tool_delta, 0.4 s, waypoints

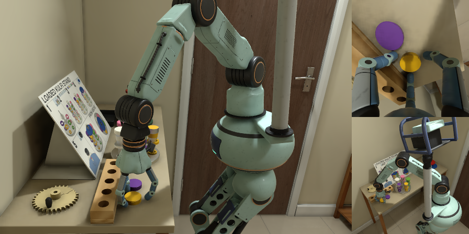R -89 475 670, 0 100 0, 56 0 -83, 62, tips 0 -39 147, 34 19 147, -34 20 146. Base. Camera 1292, 2 33 94, 100 -7 0

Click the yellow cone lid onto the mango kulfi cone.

R500499501500500500490t500505500i495498500m506496501
